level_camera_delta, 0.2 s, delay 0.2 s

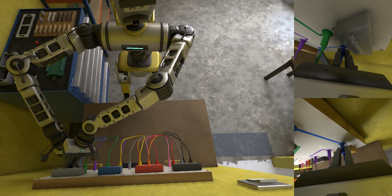R -321 754 -49, 38 61 -69, -86 50 -4, 12. L -310 636 -49, -51 45 -73, -64 -77 -2, 12. Base. Camera 952, 0 93 36, 100 0 0

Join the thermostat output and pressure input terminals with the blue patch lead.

R497500485499502500488 L505500483499498500488 B500500500
